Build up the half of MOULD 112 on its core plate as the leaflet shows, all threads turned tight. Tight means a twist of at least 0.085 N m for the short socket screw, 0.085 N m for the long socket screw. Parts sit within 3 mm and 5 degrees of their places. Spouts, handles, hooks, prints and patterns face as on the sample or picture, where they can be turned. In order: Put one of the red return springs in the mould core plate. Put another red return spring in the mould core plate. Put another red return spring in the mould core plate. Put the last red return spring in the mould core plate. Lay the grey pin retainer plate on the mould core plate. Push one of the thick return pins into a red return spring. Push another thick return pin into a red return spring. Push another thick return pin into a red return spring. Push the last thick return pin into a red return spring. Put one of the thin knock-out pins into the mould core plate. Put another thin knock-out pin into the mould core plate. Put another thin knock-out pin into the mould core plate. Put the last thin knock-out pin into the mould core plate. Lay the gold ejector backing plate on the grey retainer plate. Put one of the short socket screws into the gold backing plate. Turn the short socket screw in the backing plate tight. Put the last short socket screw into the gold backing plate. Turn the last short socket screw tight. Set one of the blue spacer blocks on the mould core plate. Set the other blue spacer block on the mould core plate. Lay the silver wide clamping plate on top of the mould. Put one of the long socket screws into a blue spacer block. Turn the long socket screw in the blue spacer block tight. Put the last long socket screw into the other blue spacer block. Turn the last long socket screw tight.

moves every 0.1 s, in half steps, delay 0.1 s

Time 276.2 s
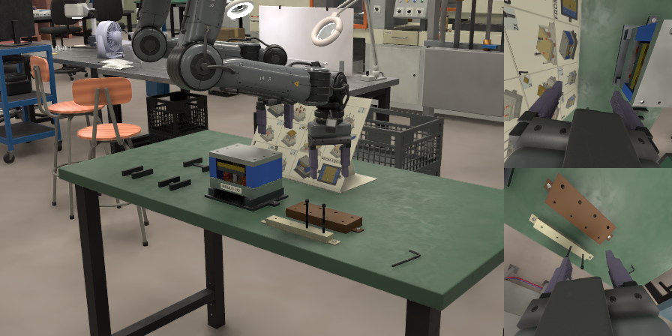C517 R542621629501600497600499509058e469546586 L514616732500600500422500437094e426548718

R453520477504532501500
R459518479502528501500
R470512488502520501500
R482508492502512501500
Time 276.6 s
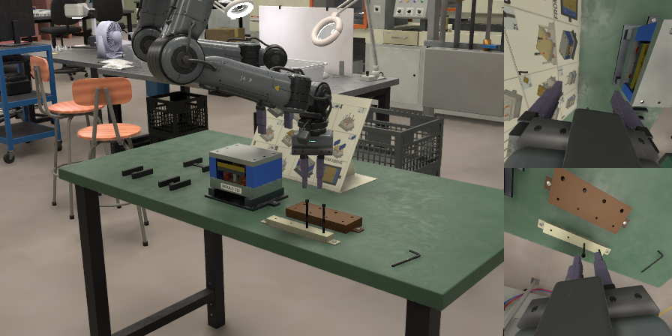C517 R532626625500600500599500484024e460542580 L514616732500600500422500437094e426548718

R492504497
hold
hold
hold
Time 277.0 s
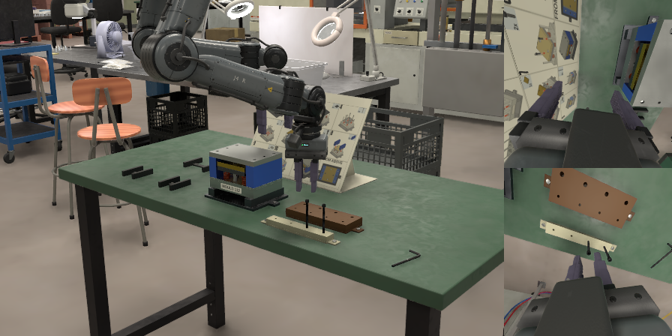C517 R530627623500600500598500479024e458540580 L514616732500600500422500437094e426548718

R500506500500500500492
R501516498
R503524499
R502528501
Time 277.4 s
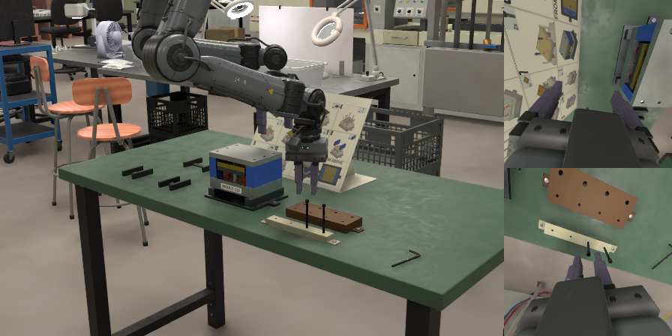C517 R530629623500600500598500479023e458541579 L514616732500600500422500437094e426548718

R499524502
R500518500
hold
R500502500
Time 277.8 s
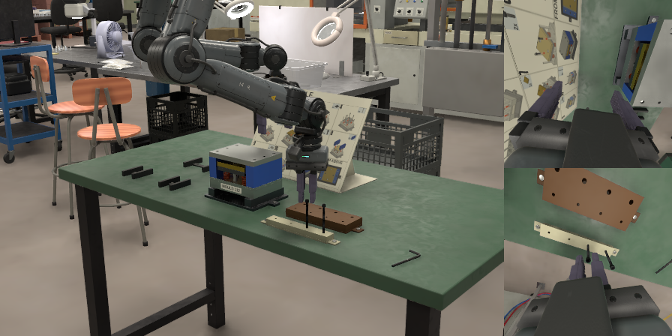C517 R530634623500600500598500479016e461542579 L514616732500600500422500437094e426548718

R500500500498500499484
hold
R500500500500500500500
hold
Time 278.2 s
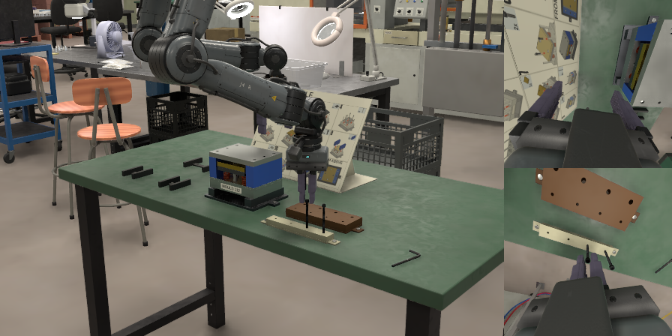C517 R530634623500600500598500479009e462542578 L514616732500600500422500437094e426548718

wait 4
R498500499
hold
hold
hold
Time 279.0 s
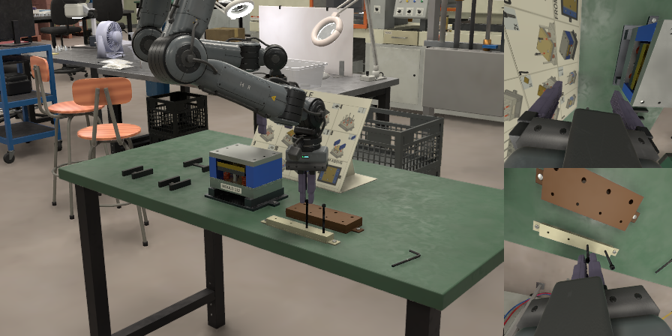C517 R530634623500600500598499479009e462541578 L514616732500600500422500437094e426548718

R497486501
R497474501
R499468502500502500500
R499464504500506500500
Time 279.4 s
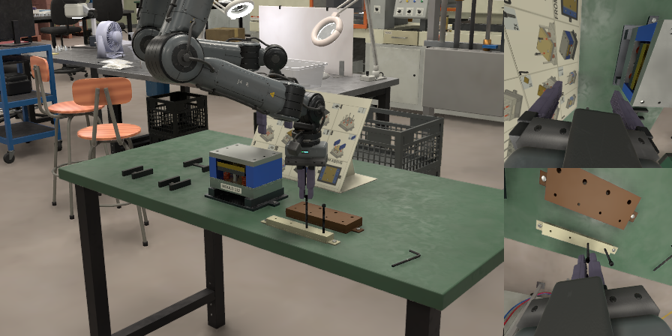C517 R530630623500600500598500479009e460541578 L514616732500600500422500437094e426548718

R492462518500514500500
R486462535500524500500
R479462554500532500500
R474460567500534500500
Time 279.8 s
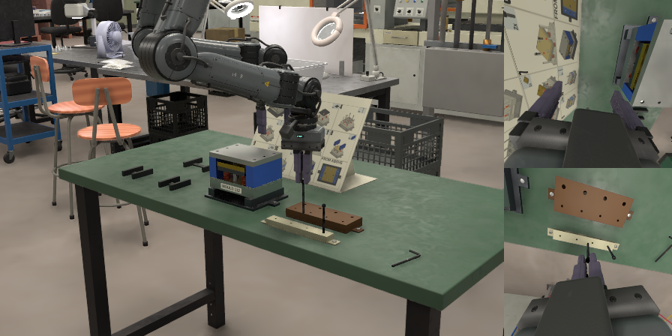C517 R527622629500600500594499465009e457540579 L514616732500600500422500437094e426548718

R472458575500536500500
R470458574500536500500
R470458574502536501500
R471460572502536501500
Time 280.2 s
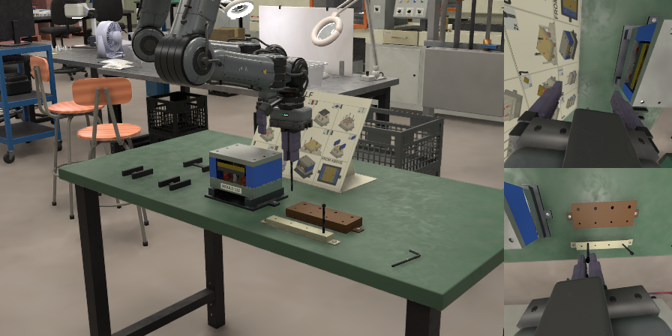C517 R521612645501600499581499441009e466541574 L514616732500600500422500437094e426548718

R468458574501536503500
R469458572499536502500
R470458574500538500500
R471458572500538500500
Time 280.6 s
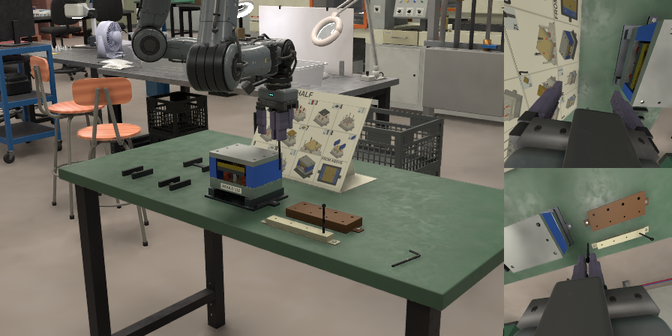C517 R514603661500600499561499421009e480545576 L514616732500600500422500437094e426548718

R470458574501536503500
R471460572502536501500
R474466563500532500500
R480476550500526500500
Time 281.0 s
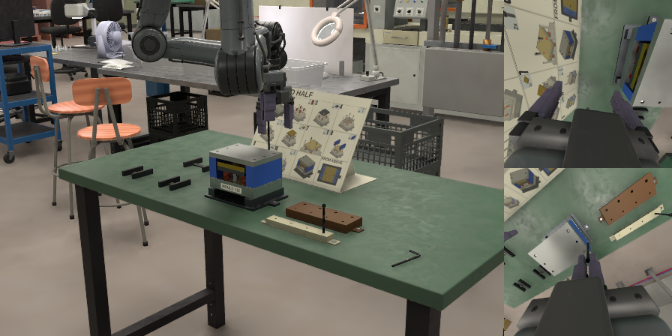C517 R507594677501600500537500407009e492549587 L514616732500600500422500437094e426548718

R486496533502520501500
R493514514500516500500
R497520503500510500500
R499518502
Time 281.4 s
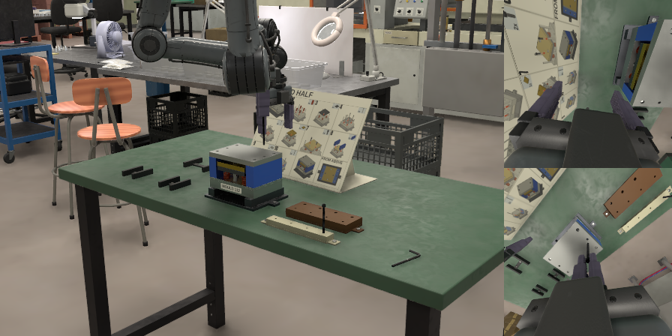C517 R505594683500600500523499403009e496550595 L514616732500600500422500437094e426548718

R500510500
hold
hold
hold
R500510500
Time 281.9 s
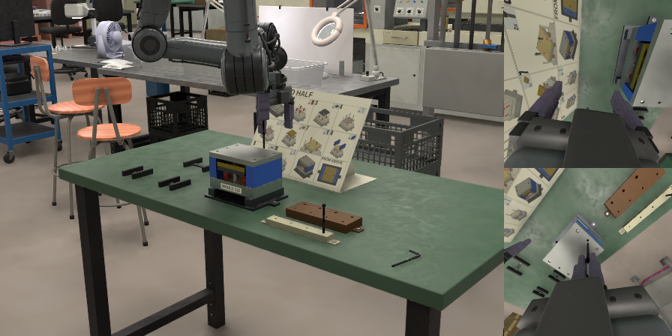C517 R505596683500600500522500403009e495550594 L514616732500600500422500437094e426548718

R500518500
R500524500
R500524500
R500518500
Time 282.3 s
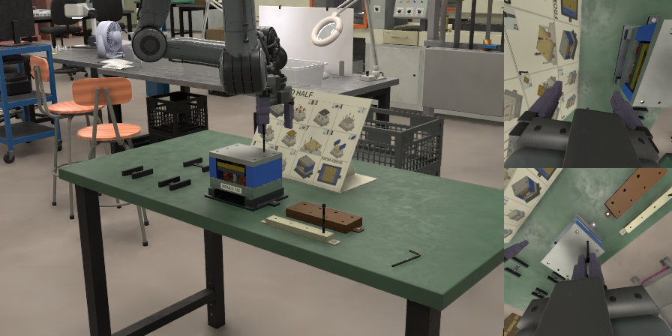C517 R505600683500600500522500403009e494550594 L514616732500600500422500437094e426548718

R501510503
R501508503
R500508500
hold
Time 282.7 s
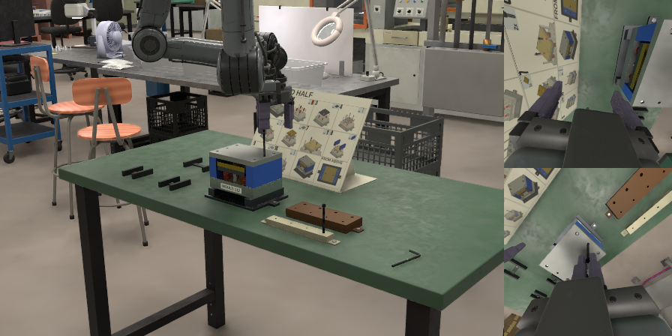C517 R505603684500600500522500403009e493550595 L514616732500600500422500437094e426548718

R500502500
hold
R500500500
hold
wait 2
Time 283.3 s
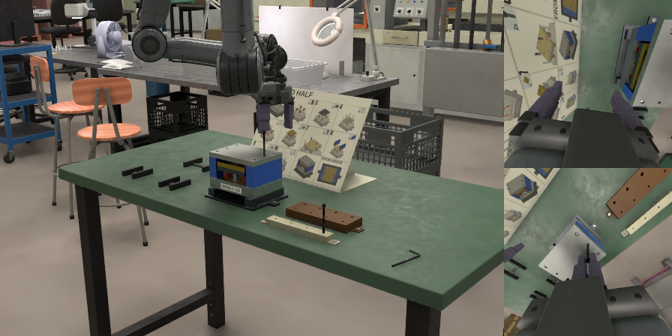C517 R505603683500600500522500403009e493550595 L514616732500600500422500437094e426548718

R501500498
hold
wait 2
R502510501
R502524501
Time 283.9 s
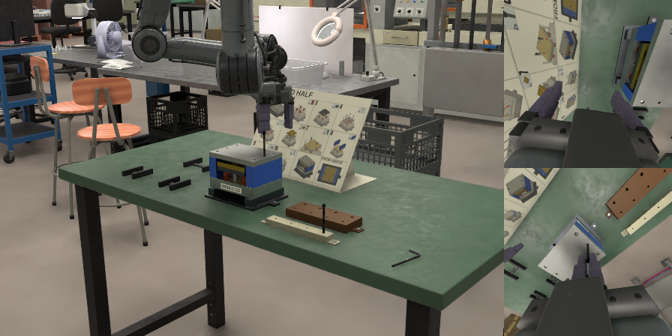C517 R505603683500600500522500403009e492550594 L514616732500600500422500437094e426548718

R500538500
R501552498
R499574491
R496584486
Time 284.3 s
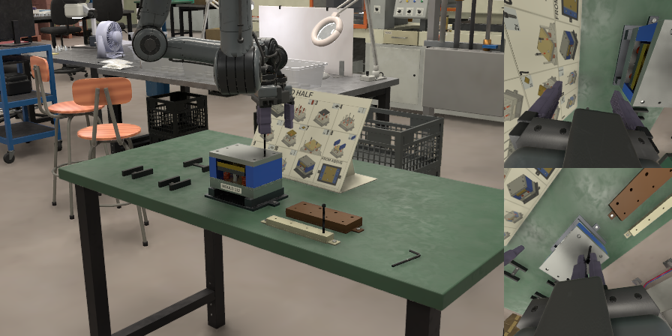C517 R506607685501600501522501403010e491550596 L515616732500600500422500437094e426547718

R494578485
R494568487497500501504
R494542494
R500506500
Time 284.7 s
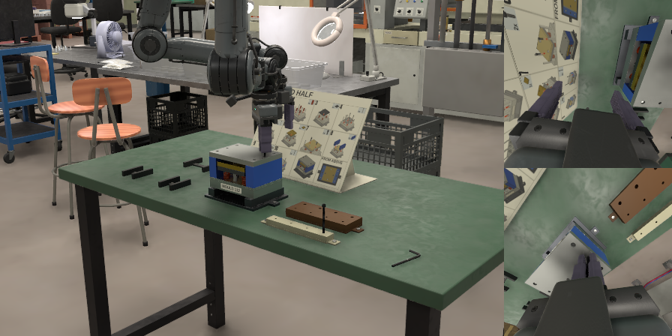C517 R506620683500600499522499403008e487551597 L514616732500600500422500437094e426548718

hold
hold
hold
hold
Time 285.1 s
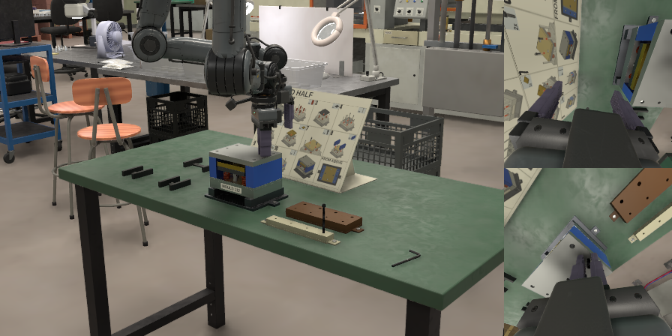C517 R505621683500600500522500402014e486551597 L514616732500600500422500437094e426548718

hold
R508504503
R515506505
R511504512
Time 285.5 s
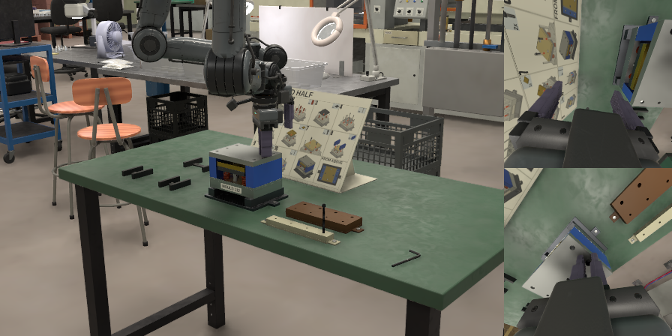C517 R507622683500600500522500402014e486551597 L514616732500600500422500437094e426548718

R497500516
R474500508
R458500500502498501500
R469500487
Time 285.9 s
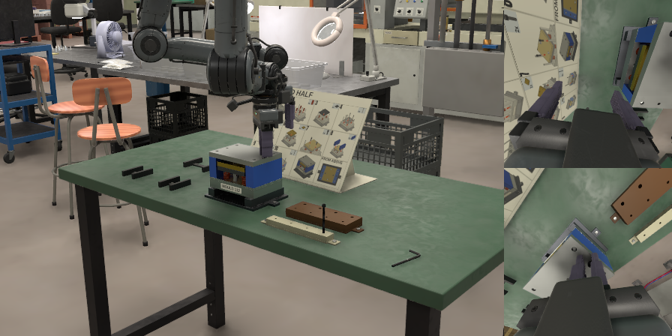C517 R505622684501600499522499403015e487551599 L515616732500600500422500437094e426548718

R499500478
R532500486
R544500501
R531500513
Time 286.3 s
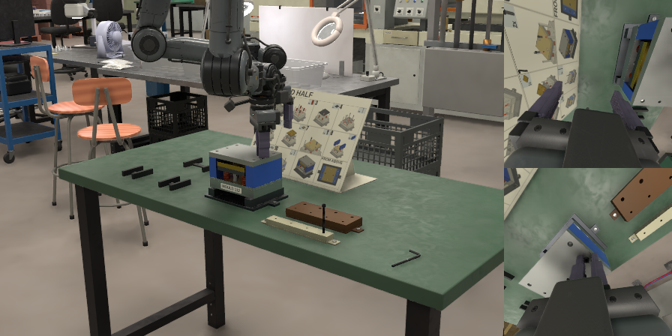C517 R506622683499600501523501403015e485550596 L514616733500600500422500437094e426548718

R503500522498502499500
R491500520
hold
R494500511
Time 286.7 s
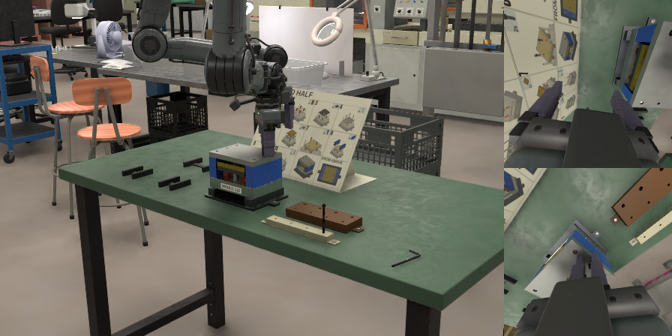C517 R508622685500600499522499403015e486551600 L515616732500600500422500437094e426548718

hold
R492500510
R475500506
R456500499
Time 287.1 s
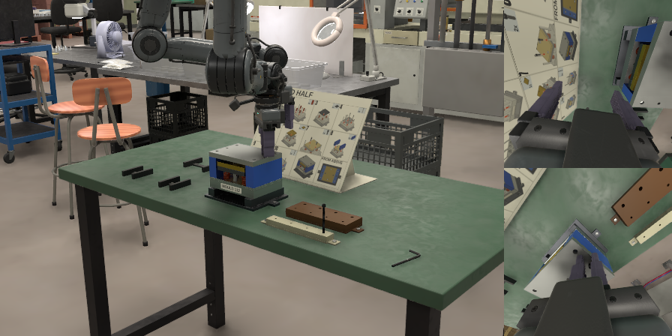C517 R507622685500600499523499403015e487551600 L515616732500600500422500437094e426548718

R466500488
R496500480
R529500485
R543500498
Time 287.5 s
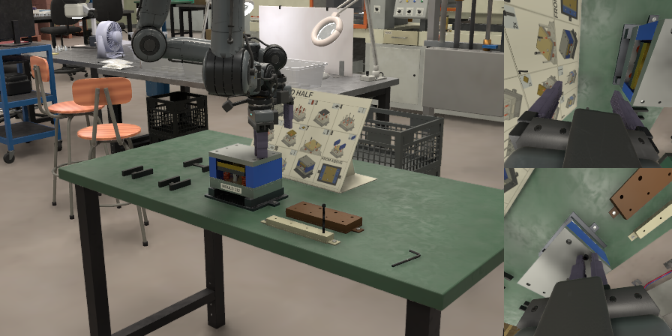C517 R503622682500600500523501403015e486550595 L514616732500600500422500437094e426548718

R532500511
R505500521
R473498516
R455500501
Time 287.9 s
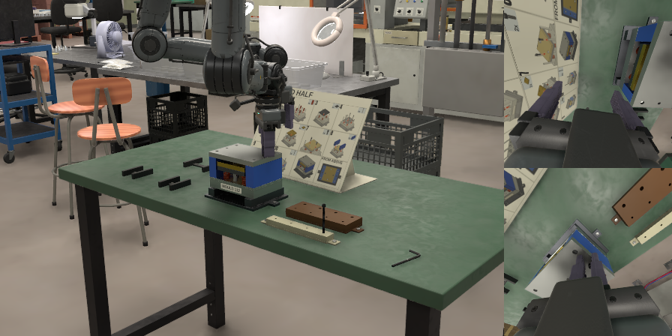C517 R508622685500600499522499402015e486551599 L515616732500600500422500437094e426548718

R466500488
R496500480
R529500485
R543500498
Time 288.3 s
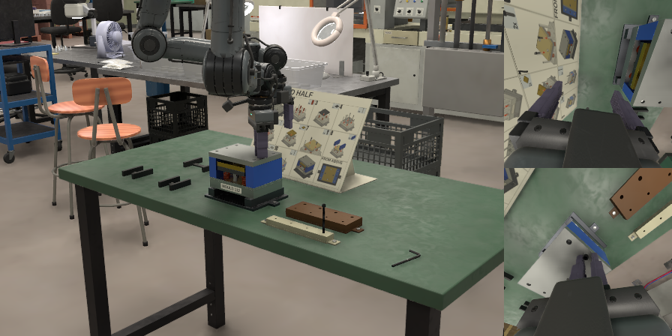C517 R503622682500600501523501403015e486550595 L514616732500600500422500437094e426548718

R532500511
R504500520
R471500515
R455500501
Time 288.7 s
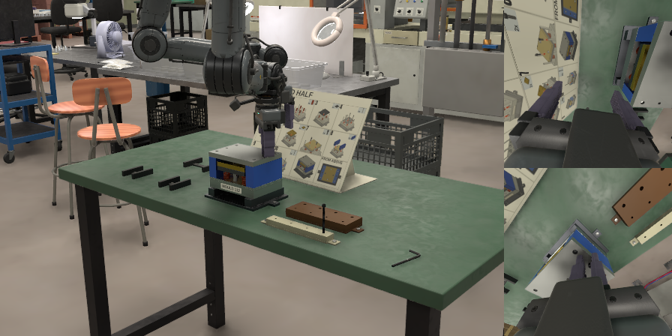C517 R507622684500600499522499403015e486551599 L515616732500600500422500437094e426548718

R468500489
R495500479
R527500484
R543500498
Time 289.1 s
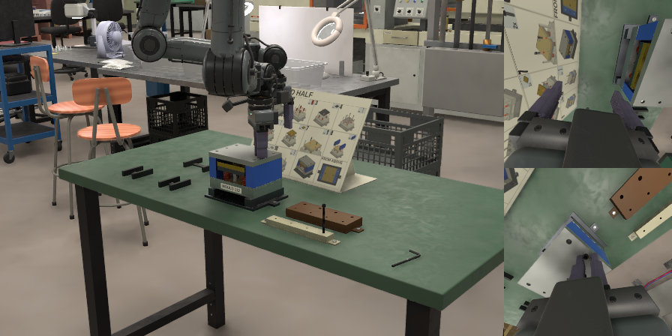C517 R503622682500600500523501403015e486550595 L514616732500600500422500437094e426548718

R537500511
R511500523
R475500517
R453500501
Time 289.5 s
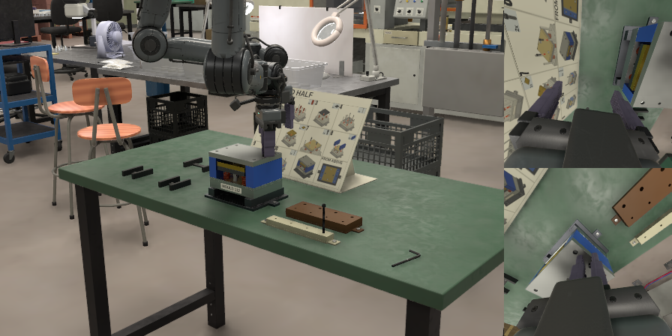C517 R508622685500600499522499403015e486551599 L515616732500600500422500437094e426548718

R464500488
R489500477
R527500484
R545500499
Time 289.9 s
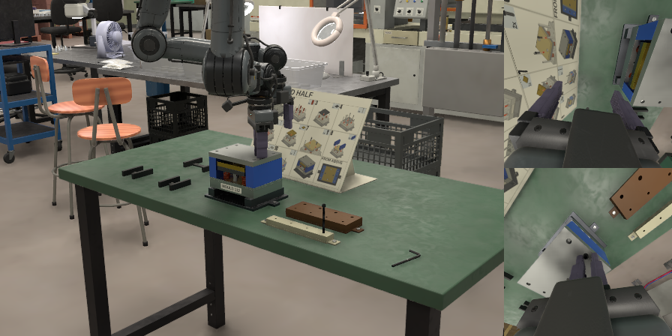C517 R503622682500600500523501403015e486550595 L514616732500600500422500437094e426548718

R536500512
R509500522
R475500517
R453502501
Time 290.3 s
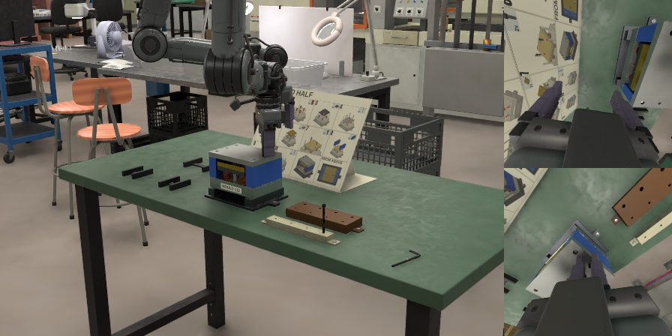C517 R508622685500600499522499403015e486551599 L515616732500600500422500437094e426548718

R464500488
R493500478
R527500484
R545500499
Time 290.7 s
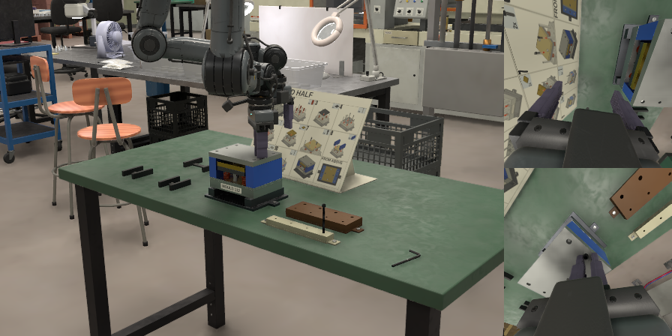C517 R503622682499600501523501403015e485550595 L514616732500600500422500437094e426548718

R534500512
R509500522
R475500517
R455500501
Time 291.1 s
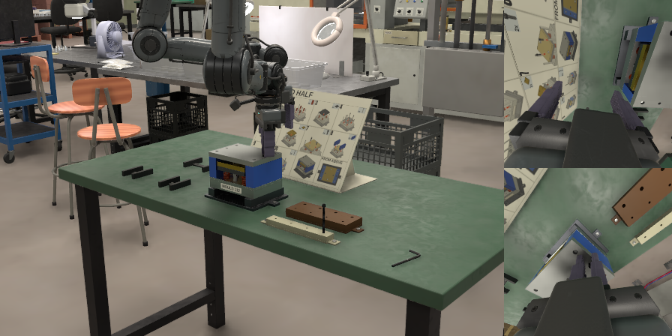C517 R508622685500600499522499403015e486551599 L515616732500600500422500437094e426548718

R464500488
R491500478
R525500483
R546500497
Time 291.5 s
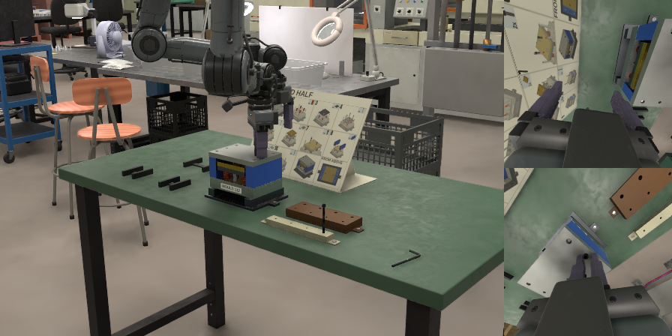C517 R503622682499600501523501403015e485550595 L514616732500600500422500437094e426548718

R537500502
R519500507
R504502506
hold
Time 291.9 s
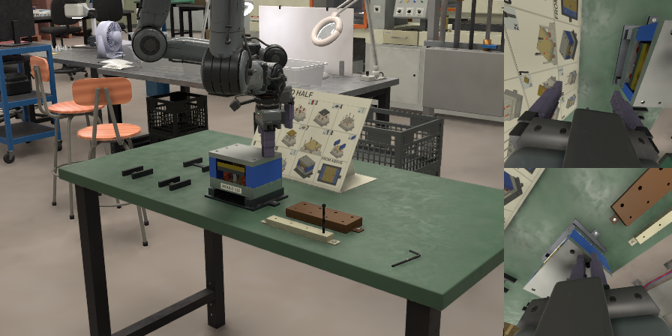C517 R508622683499600500523500403014e485551598 L515616732500600500422500437094e426548718

hold
hold
R491500497500500500486
R482500496500508500500
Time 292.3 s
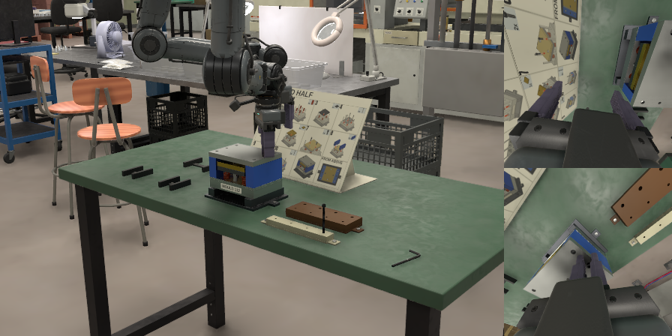C517 R508622684500600500523500403014e486551598 L515616732500600500422500437094e426548718

R486500497500544500500
R497498501500584500500
R499498502500604500500
R500500500500606500500
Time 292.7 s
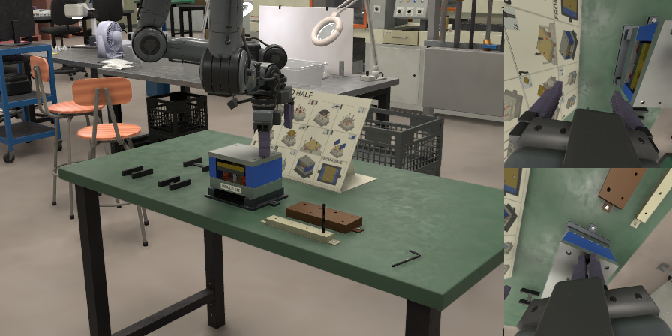C517 R505622683500600500479500402008e484551599 L514616732500600500422500437094e426548718

R499500502500606500500
R499500502500600500500
R501500503500562500500
R501500503500522500500
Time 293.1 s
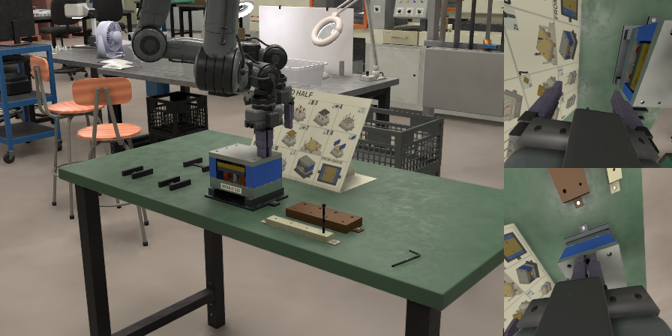C517 R505622683500600500419500442009e481551604 L514616732500600500422500437094e426548718

hold
hold
R501500503501540498500e491500507
R501500503501572498500
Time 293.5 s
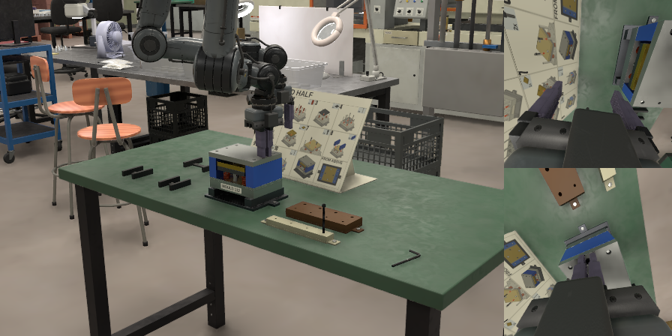C517 R505622683500600500414500449009e480550605 L514616732500600500422500437094e426548718

R501500503500552500500
hold
hold
R501500503502500501510
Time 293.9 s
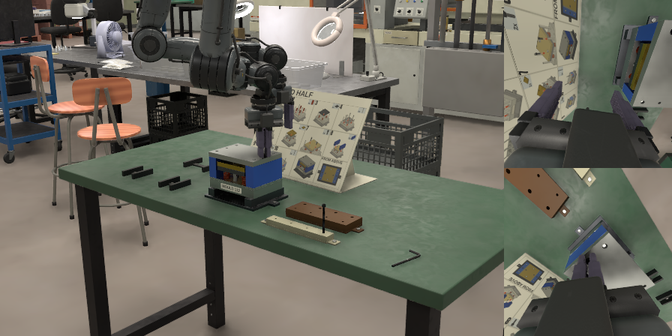C517 R505622683500600500403500477008e478550608 L514616732500600500422500437094e426548718

R501500503502500501506
hold
hold
hold
